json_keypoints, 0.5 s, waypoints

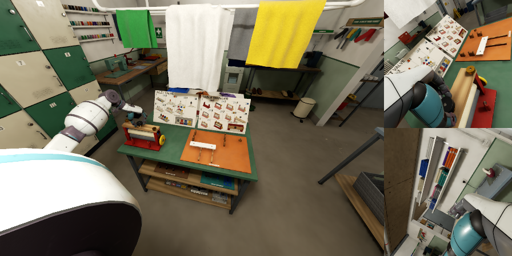R 396 -562 411, 91 39 15, 39 -92 3, 119, tips 21 -14 152, 30 130 154, 6 130 155. L 491 806 195, 0 2 -100, -96 30 1, 34, tips 22 -31 153, 30 -86 155, 6 -85 154. Base. Head 37 39. Camera 132 52 751, 62 47 -63, 61 -79 0
{"right": {"points": [287.4, -608.3, 393.1, 369.5, -497.7, 408.6, 423.4, -625.7, 413.3], "thumb": [21.3, -13.6, 151.9], "index": [29.9, 129.6, 153.6], "middle": [5.8, 130.2, 154.5]}, "left": {"points": [491.3, 804.1, 315.4, 465.2, 814.3, 195.6, 516.9, 798.4, 195.2], "thumb": [21.6, -31.0, 153.3], "index": [30.4, -85.9, 154.8], "middle": [5.7, -85.1, 154.3]}, "base": [0.0, 0.0, 0.000], "head": [0.653, 0.679]}

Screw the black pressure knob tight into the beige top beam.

{"right": {"points": [287.2, -608.4, 393.1, 369.4, -497.8, 408.5, 423.3, -625.9, 413.3], "thumb": [21.2, -13.5, 151.9]}, "left": {"points": [490.9, 805.7, 316.4, 468.9, 824.6, 196.7, 512.2, 789.5, 196.2], "thumb": [22.5, -30.3, 153.3], "index": [31.0, -86.8, 154.8], "middle": [4.9, -86.0, 154.2]}, "base": [-0.1, 0.0, 0.000], "head": [0.651, 0.679]}
